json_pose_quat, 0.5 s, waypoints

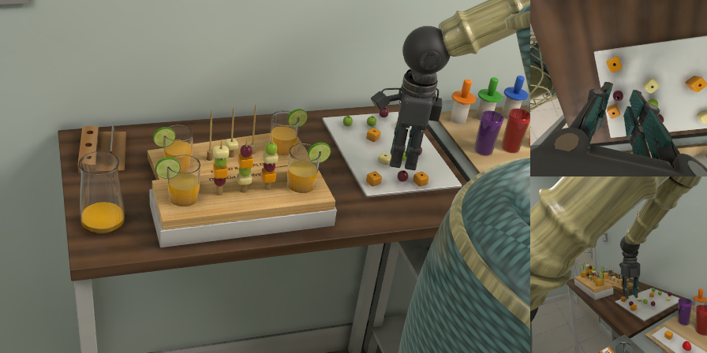R 535 -277 73, 0 0 -100, 69 -72 0, 32. Base. Camera -300 770 955, 62 -51 -59, -60 -80 7
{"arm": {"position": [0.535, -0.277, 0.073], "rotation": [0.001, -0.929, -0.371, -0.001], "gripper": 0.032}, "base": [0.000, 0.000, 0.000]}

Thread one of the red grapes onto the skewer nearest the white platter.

{"arm": {"position": [0.530, -0.281, 0.065], "rotation": [0.000, -0.929, -0.369, 0.002], "gripper": 0.027}}
